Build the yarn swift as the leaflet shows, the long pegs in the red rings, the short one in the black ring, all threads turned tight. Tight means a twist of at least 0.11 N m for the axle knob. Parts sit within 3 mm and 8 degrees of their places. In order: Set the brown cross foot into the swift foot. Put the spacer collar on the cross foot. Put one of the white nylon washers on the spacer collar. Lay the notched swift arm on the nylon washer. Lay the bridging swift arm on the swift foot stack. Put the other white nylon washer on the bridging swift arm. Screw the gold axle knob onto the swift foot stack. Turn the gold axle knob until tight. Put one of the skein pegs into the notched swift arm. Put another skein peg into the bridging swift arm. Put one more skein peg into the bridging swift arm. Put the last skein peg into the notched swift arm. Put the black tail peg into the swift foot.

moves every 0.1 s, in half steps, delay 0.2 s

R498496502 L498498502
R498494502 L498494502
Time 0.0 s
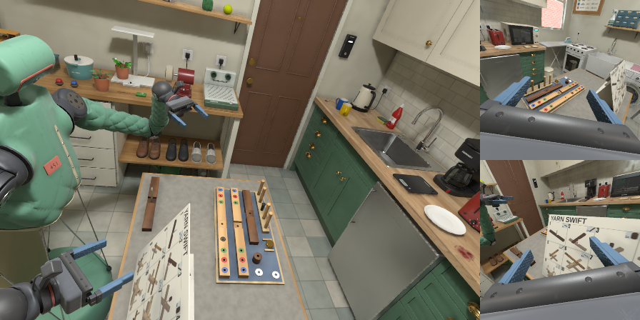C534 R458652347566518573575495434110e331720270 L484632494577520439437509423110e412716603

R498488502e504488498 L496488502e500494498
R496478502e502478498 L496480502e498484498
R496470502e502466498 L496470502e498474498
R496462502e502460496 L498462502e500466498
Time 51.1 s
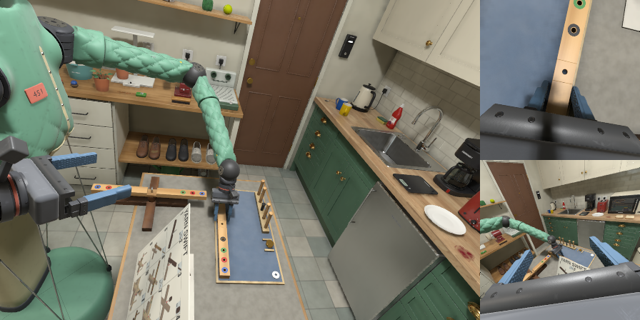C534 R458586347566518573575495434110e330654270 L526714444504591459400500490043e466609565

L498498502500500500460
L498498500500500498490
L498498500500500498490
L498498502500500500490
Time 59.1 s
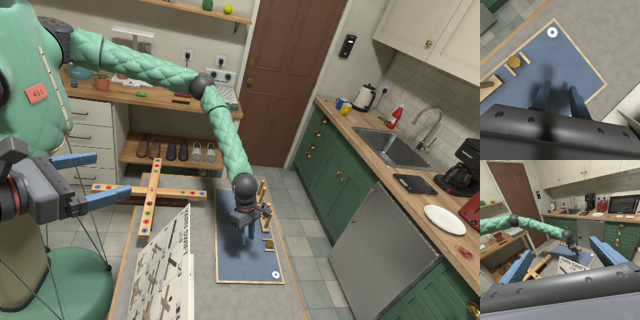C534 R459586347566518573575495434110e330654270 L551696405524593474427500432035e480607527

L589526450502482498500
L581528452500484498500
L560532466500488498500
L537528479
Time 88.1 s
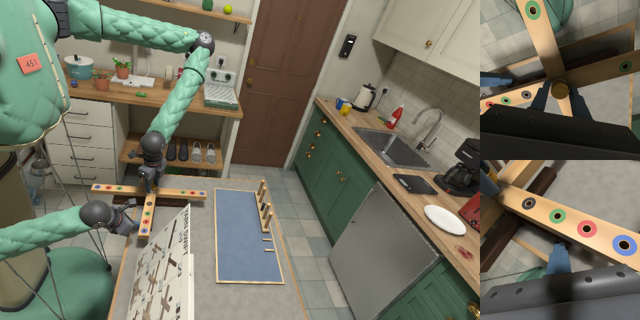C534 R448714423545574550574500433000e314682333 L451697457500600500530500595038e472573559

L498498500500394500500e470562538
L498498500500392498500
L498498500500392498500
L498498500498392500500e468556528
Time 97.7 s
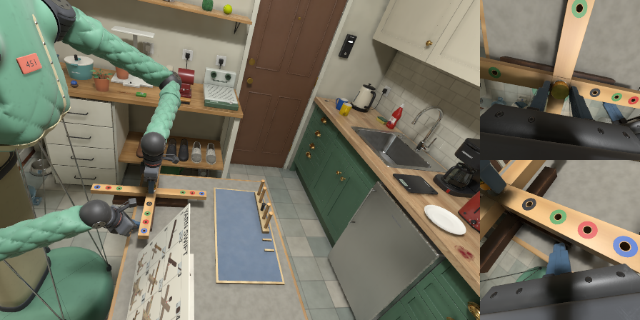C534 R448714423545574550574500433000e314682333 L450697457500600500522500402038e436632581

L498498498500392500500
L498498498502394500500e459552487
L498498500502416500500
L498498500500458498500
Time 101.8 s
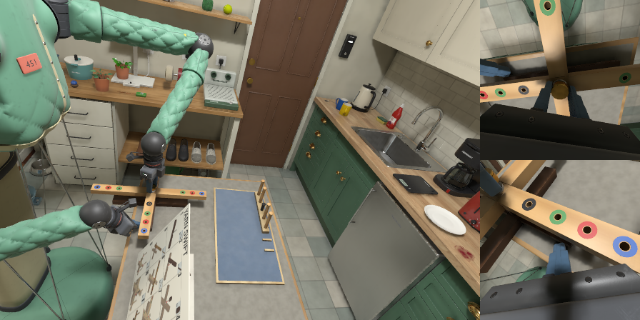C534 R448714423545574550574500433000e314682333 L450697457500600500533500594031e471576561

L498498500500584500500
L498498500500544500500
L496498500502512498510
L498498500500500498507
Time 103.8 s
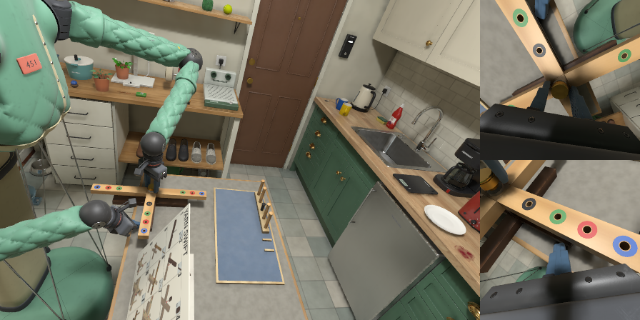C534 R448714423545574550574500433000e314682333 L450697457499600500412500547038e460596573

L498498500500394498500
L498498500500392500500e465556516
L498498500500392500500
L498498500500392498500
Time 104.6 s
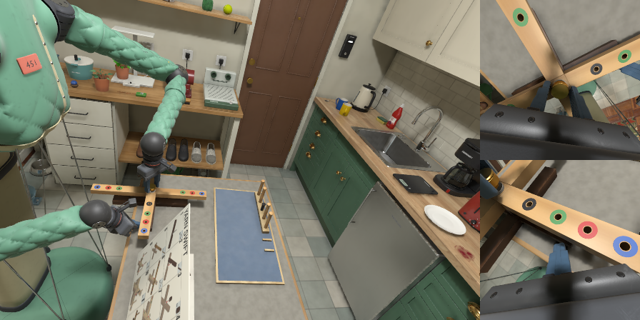C534 R448714423545574550574500433000e314682333 L450697457500600500455500411038e445621580

L498498498500394498500
L498498498500394498500
L496498500500392500500e460554497
L498498500500392500500
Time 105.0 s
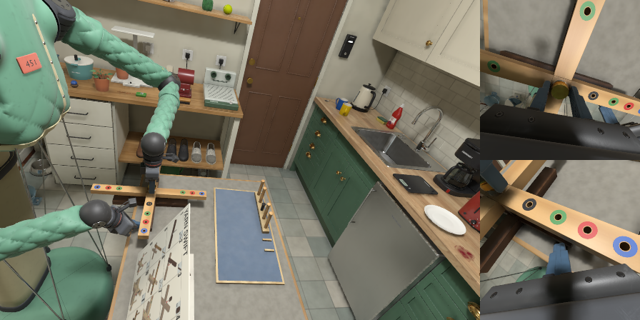C534 R448714423545574550574500433000e314682333 L450697457500600500531500405038e436632581

L498498500500392500500
L498498500500392500500e455554489
L498498500500418500500
L498500500500458498500
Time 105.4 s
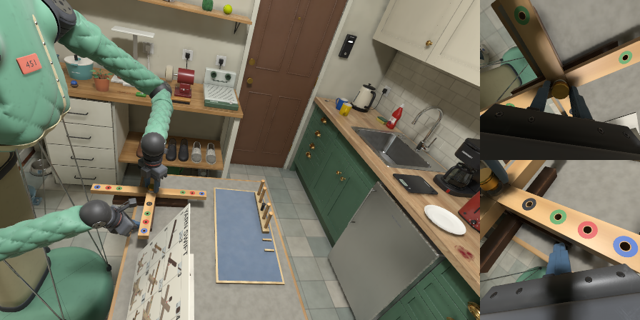C534 R448714423545574550574500433000e314682333 L450697457500600500590500456038e426644580

L498498500502488498500
hold
hold
L498498500500500500462
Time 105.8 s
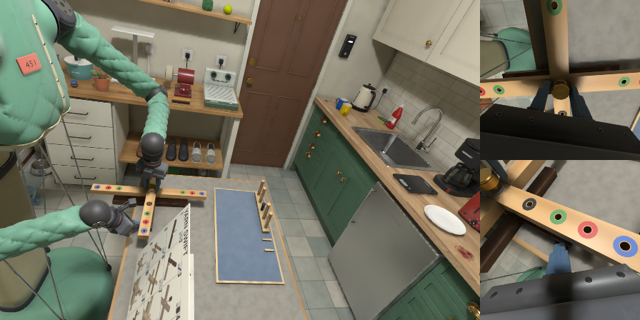C534 R448714423545574550574500433000e314682333 L450697457500600500599500483038e421650579

L498498500
hold
hold
hold
hold
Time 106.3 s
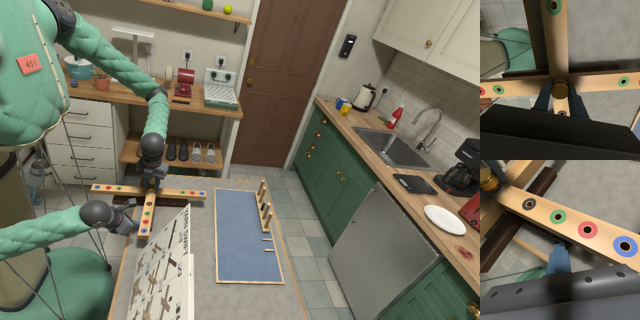C534 R448714423545574550574500433000e314682333 L450697457500600500599500483031e422650579

L498498500500524500500
L498498500500564500500
L498500500500592500500e545448509
L498500500500604500500
L498500500500604500500
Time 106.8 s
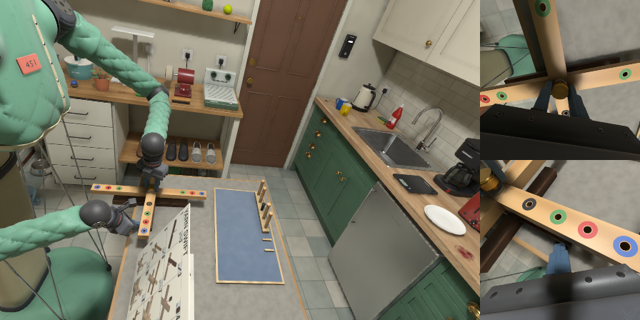C534 R448714423545574550574500433000e314682333 L450697457500600500593500463031e424647579

L498500500500602500500e542448503
L496500500500602500500
L496500500500602498500
L496500500500606498500e542446495
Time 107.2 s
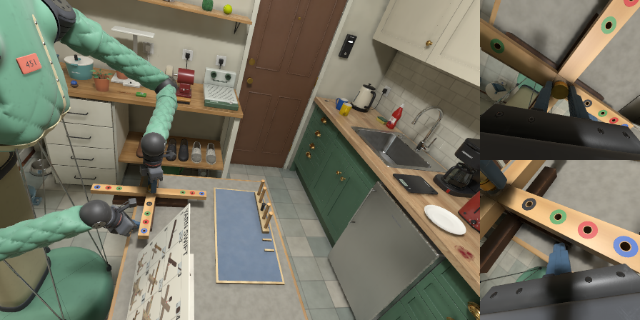C534 R448714423545574550574500433000e314682333 L450697457500600500542500409031e434635581

L498502500500604500500
L498502500502602500500
L496502500502604500500e539448489
L496502500500604500500
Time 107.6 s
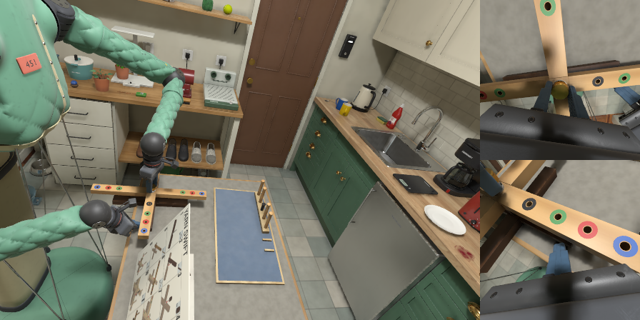C534 R448714423545574550574500433000e314682333 L450697457500600500468500405031e442624581

L498502500500604500500e539444485
L498502500500606500500
L496502500502604500500
L496504500502606498500e537446478
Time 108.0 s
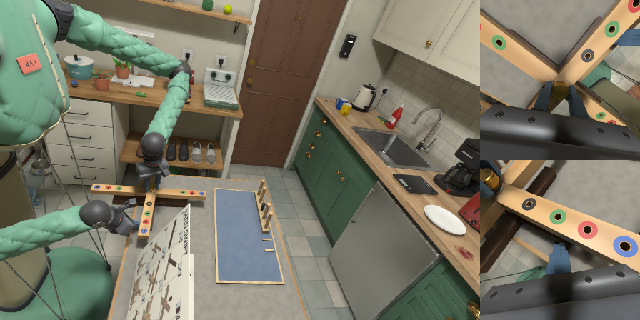C534 R448714423545574550574500433000e314682333 L450697457500600500417500445031e450613579

L498502498500606500500
L498500498500606500500
L496500498500606500500e534442472
L496500500500582500500
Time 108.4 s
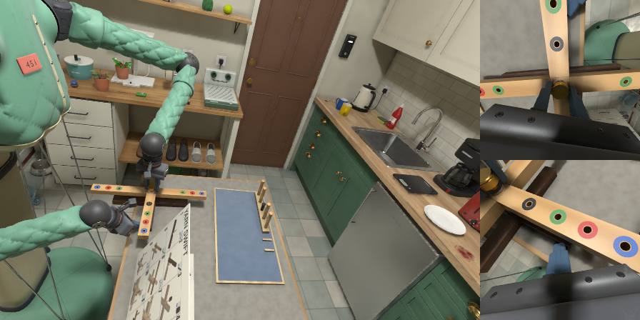C534 R448714423545574550574500433000e314682333 L451698457500600500403500526031e457601575

L496498500500542500500
L498498500500512500500
hold
hold
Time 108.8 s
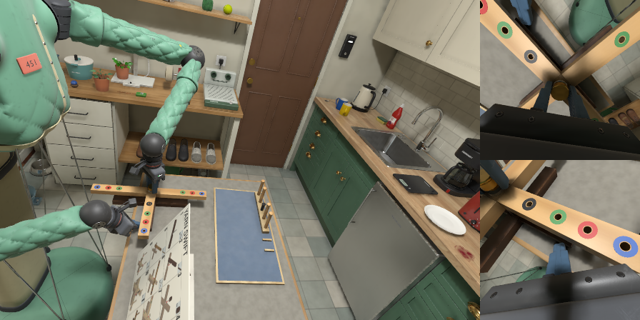C534 R448714423545574550575500433000e314682333 L450698457500600500431500573031e462592571

L498498500500502500511
hold
hold
hold
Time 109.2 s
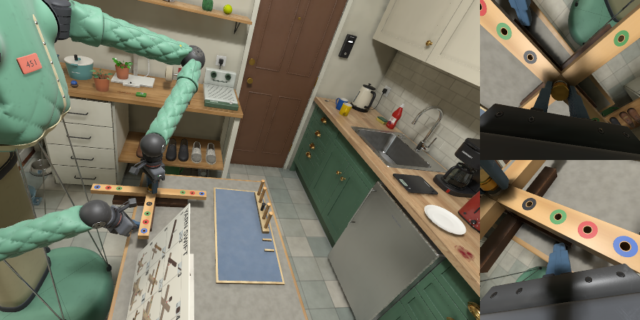C534 R448714423545574550574500433000e314682333 L450698457500600500433500574039e463592571

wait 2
R476490496 L500470500500498500500
R453480487 L506446502500494500500
R442466468 L526440506498484502500
R446456445500502500540 L549448509496472504500
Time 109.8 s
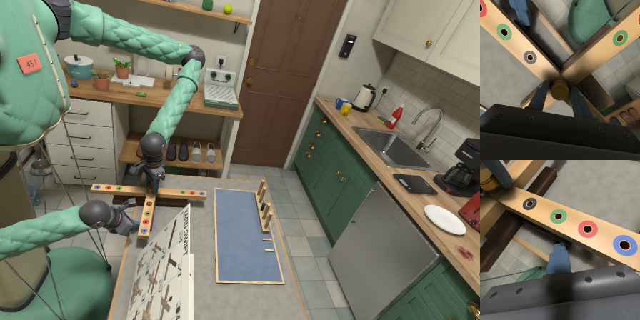C534 R446714423545574550574500433000e312681332 L451696457500600500433500574042e463591571

R455454427498504502540 L565460510494466504500e486476531
R466458414498506502540 L571474511492464505500e484484531
R482464405496510504540 L569482509492464505500
R491466396494514506523 L573484511492462505485
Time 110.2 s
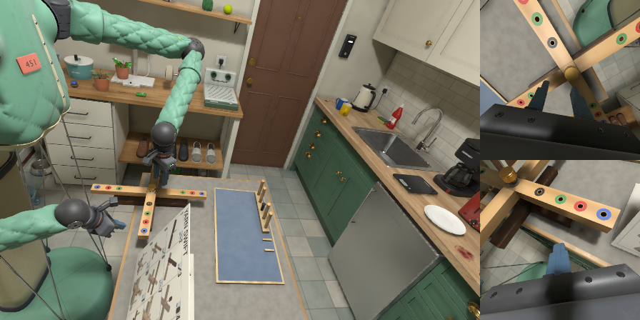C534 R436707414545574549574500432000e302671322 L458686458498600498423500564042e461585577

R497468398494516506500 L569488509492462503500
R497470398494516506500 L567490512492464503500
R495470396494516506500 L569490513492464503500
R495468394494518504500 L571490513492462501500e494500506
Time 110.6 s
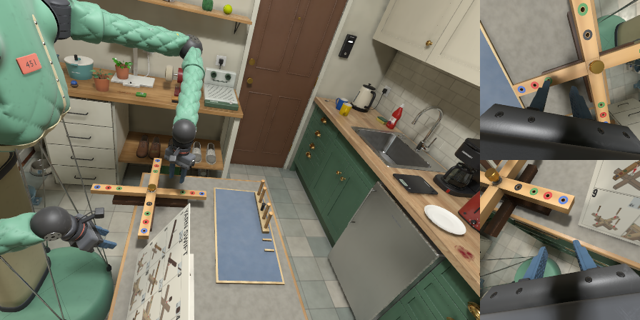C534 R434699391546578542567501426050e296660310 L475683461496600491407500537028e457585582

R495470398494518504500 L569492509492462501500
R495470396494516506500 L571492511492464501500
R495472400494516506500 L571494511492464499500
R496472408494516506500 L571494513492464499500
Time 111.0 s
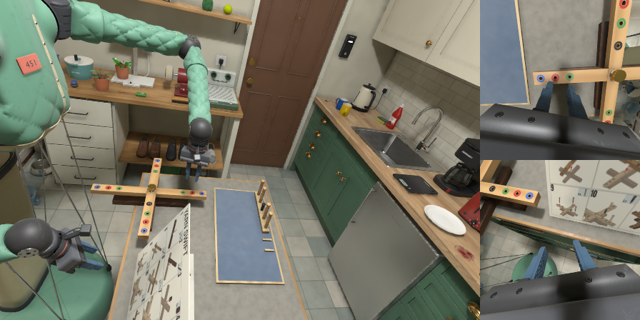C534 R433692368548581534557501418050e290649301 L491681463498599485401500510027e455585585

R495476424496512504500 L573496513492462499500
R497484448496508502500 L571496513492462499500
R496492474 L571496513494464496500e505504492
R497494492 L571498513494464496500
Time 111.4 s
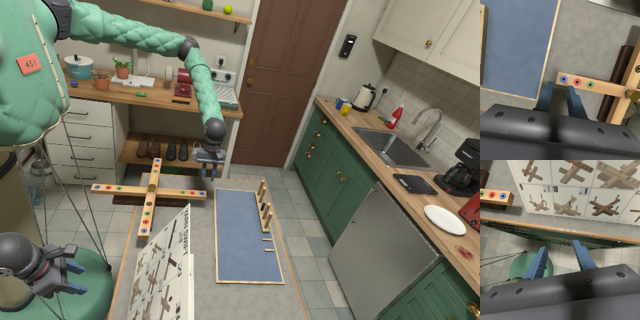C534 R433687349547584527549501413050e287641296 L506680466503598479401500483027e454587586

L571498511492464497500
L573498513492462495500
L573498513494462494500
L571500515494462494500
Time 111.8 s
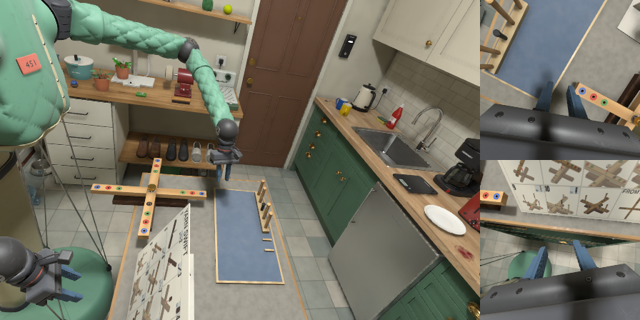C534 R433686345547585525547500412050e286639295 L522680468510597476409499458027e454589585

L573498513494464494500e513508479
L573498513494464494500
R498498502 L571500513495464492500
L573502517495462492500
